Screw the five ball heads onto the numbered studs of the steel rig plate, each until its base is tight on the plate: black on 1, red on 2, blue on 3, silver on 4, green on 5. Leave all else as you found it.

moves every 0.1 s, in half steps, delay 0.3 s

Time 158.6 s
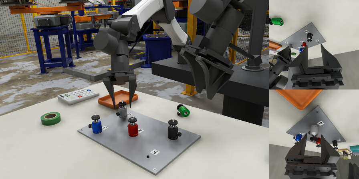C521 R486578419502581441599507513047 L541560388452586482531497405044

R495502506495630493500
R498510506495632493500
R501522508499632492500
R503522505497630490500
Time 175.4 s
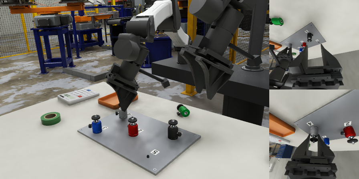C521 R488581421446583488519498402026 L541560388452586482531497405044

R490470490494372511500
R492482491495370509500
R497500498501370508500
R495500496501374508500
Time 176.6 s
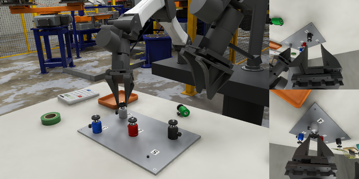C521 R487578419488581442599505485024 L541560388452586482531497405044

hold
R507520508502520494500
hold
hold
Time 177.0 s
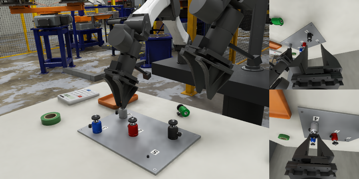C521 R486578419461580455577502436024 L541560388452586482531497405044

R505522509502516494520
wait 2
R507522508
R505514509 L501508506499506494500
R510480510503502500500 L497514523492528484500
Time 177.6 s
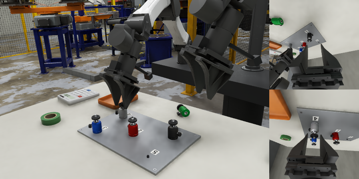C521 R486578419459580456573500432044 L541560388452586482531497405044

R508442516500502500500 L494520546485552470500
R492424542498506499500 L488528570480574461500
R474424568498508499500 L487534584477584458500
R453436591497510500500 L487538590475586457500
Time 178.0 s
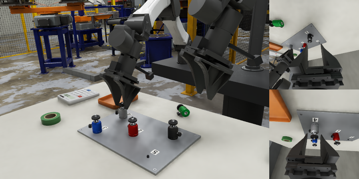C521 R487578420459581458572500430044 L541560389453586482528496404044

R444450606497510500500 L489538591475586454500
R440462616500510500500 L488542592473588453500
R444472619500510500500 L489544591475588454500
R445476617500510500500 L490548589475586454500
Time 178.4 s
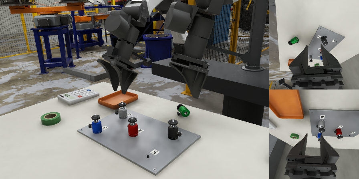C521 R483567432458582461569500427044 L538566404471595489470480407044

R446476618500508500500 L488550582474584456500
R444476619502508501500 L492550565477574461500
R445476620503510500500 L497548546482560468500
R455480605501510498500 L498534529488536480500
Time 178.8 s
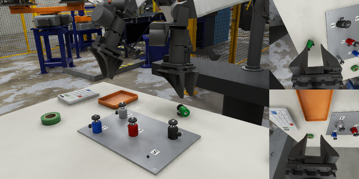C521 R471563455456583465563500422044 L536574422493598484418485444044

R467482583501508498500 L498518512495516491500
R482488552
R497492523500502500500
R502492507
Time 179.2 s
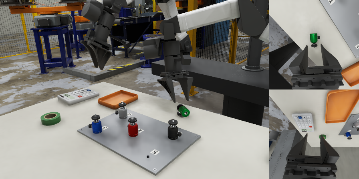C521 R460559477454583469557501418044 L535581432504596473402499482044

hold
hold
L502532497498500499500
L501556496499500502500
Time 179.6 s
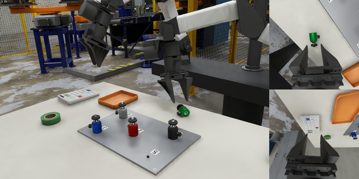C521 R457559484453584471555502417044 L534581432504596472401499483044

L504558495
L502534497
L500514497
hold
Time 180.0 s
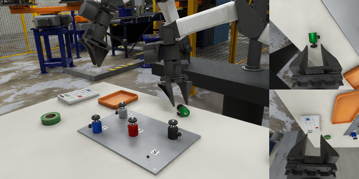C521 R458559484454584471555502417044 L534587432504596472401499483044

L500514497500500500468
hold
hold
L502512497
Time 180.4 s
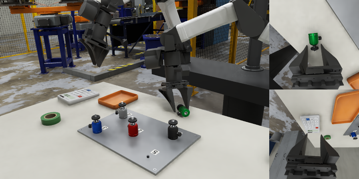C521 R458559484454584471555502417044 L535590432503596472401498483044

hold
hold
L490472490513496506500
L478434480529490515500
L459416468546484529500
